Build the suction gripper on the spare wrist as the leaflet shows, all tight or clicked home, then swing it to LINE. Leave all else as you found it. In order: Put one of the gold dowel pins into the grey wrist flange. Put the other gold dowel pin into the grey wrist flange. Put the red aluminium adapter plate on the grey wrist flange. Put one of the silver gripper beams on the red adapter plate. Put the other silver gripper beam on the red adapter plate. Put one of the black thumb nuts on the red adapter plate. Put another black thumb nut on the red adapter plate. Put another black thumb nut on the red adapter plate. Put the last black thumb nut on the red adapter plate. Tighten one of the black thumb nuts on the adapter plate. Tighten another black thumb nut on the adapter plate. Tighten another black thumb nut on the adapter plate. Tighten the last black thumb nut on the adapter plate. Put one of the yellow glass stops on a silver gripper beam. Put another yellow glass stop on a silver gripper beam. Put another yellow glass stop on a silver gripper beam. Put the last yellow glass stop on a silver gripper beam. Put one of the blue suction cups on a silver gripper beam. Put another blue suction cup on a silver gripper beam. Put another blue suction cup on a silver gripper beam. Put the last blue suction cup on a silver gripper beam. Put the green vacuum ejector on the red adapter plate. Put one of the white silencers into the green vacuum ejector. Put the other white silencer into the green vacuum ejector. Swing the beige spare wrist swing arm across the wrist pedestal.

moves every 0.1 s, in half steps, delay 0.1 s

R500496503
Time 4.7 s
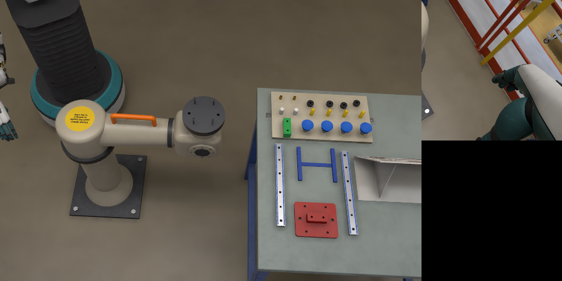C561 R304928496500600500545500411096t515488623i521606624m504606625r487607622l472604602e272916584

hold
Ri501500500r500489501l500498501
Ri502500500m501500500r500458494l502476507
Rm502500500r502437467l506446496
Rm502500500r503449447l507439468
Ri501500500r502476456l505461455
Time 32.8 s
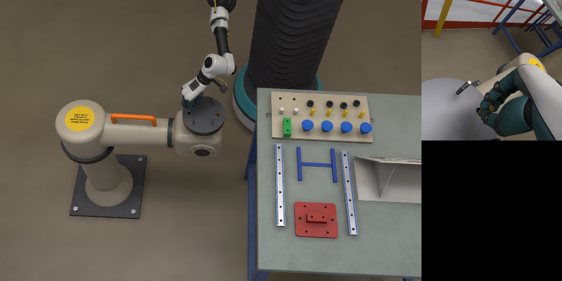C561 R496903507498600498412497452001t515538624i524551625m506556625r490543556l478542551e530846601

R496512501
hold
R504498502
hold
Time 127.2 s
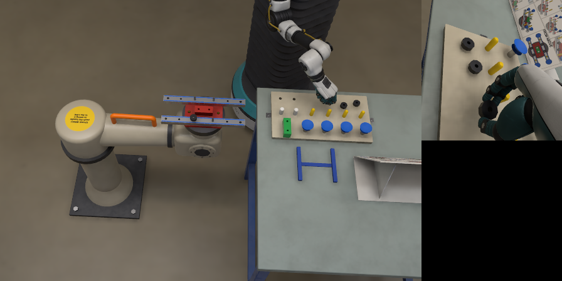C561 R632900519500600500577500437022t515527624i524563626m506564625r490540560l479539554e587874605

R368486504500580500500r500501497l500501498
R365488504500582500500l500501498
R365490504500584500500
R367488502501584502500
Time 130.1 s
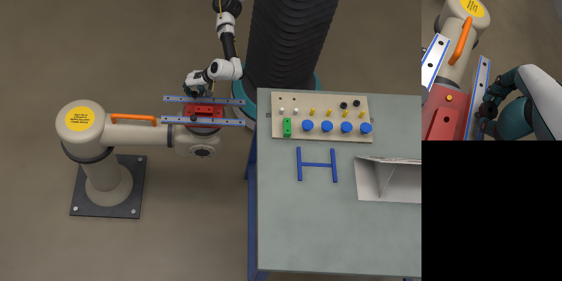C561 R501898520500600502404500529022t515527624i524563625m505564625r490543556l478542551e536846593

R504506502
R503500503
hold
hold
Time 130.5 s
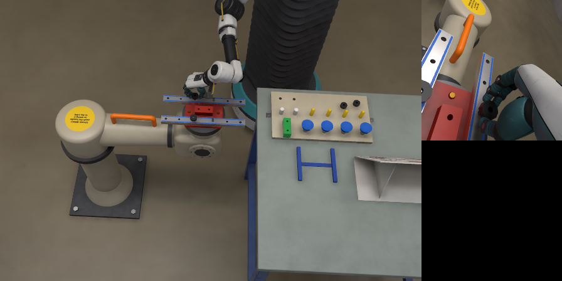C561 R501900519500600502404500529022t515527624i524563625m505564625r490543556l478542551e537847593

hold
hold
hold
R501494504
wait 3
R503502503
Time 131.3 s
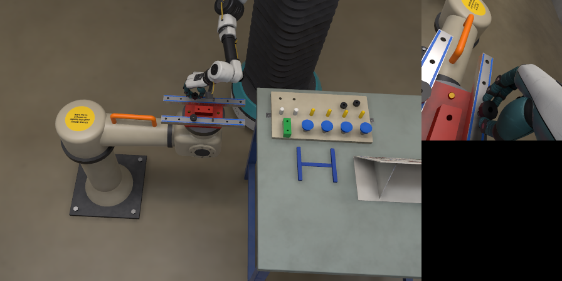C561 R501900520500600502404499529022t515527624i524563625m505564625r490543556l478542551e537846593

R503508503
R503512503
R503510503
R501506504
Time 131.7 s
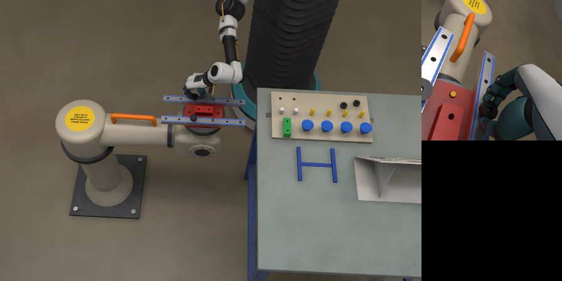C561 R501903519500600502404499529022t515527624i524563625m505564625r490543556l478542551e538848592

R501500504
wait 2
Rt501509498i499495499m500496499
Rt500501500i500500501m500500501
Rt500498500i500502500m500502500
Rt500496500i500504500m500504500
Rt500495500i500508499m500507499r500499502l500499501
Rt499495500i500508500r500500504l501497503
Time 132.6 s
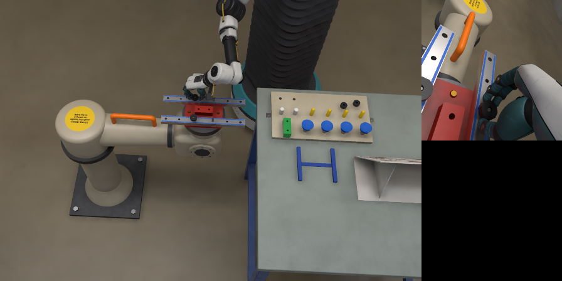C561 R501903520500600502404499529028t515523624i524566626m506567626r490543556l478542551e538848593

Rt500499500i500504500r500499504l500498505
Rm501501500
Rr500497504l500500502
Rt500501500r500498504l500501503
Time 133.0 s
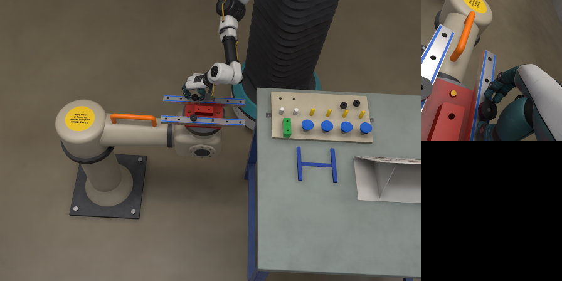C561 R501903520500600502404499529036t515521624i524572626m506572625r490542561l478539556e538848593

R504478502500498500500r500499504
R510450502500496500500r500500502l501500502
R530436501500482500500r500500502l501500501
R564444500500464500500
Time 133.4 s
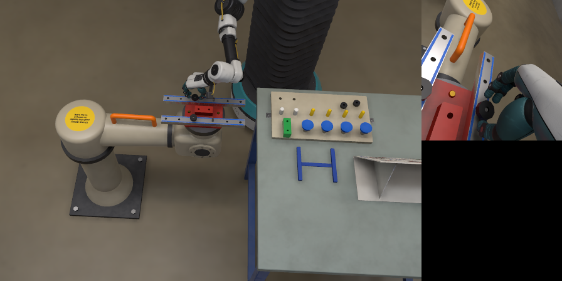C561 R502898520500600502404499527035t515522624i524572626m506572625r490540565l478540558e533845595

R598460502500444500500t500499500i500501500m500501500l500500501
R618478501500432500500
R628488500502424499500
R635496499500422497500
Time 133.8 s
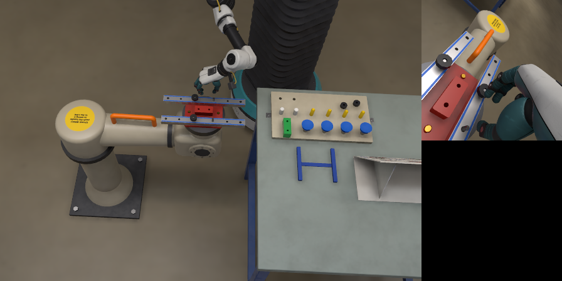C561 R521891519498600502401499488036t515521624i524573626m507573625r490540566l478540559e527843602

R636498498500420497500t500499500
R636500498499420498500
R638498496499420498500i500501500m500501500
R636498498499420498500
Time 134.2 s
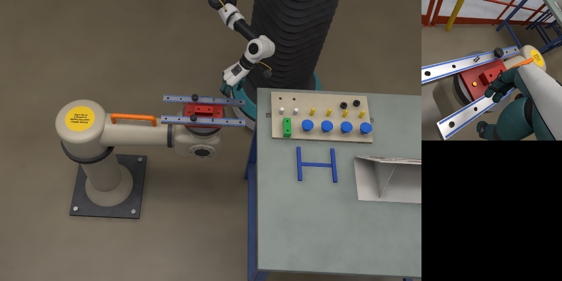C561 R548891519498600501422499438037t515520624i524573626m507573625r490540566l478540559e534854608

R638498496499420498500t500499500
R635498499500420500500
R636498498500420500500i500501500m500501500
R636498498500420497500
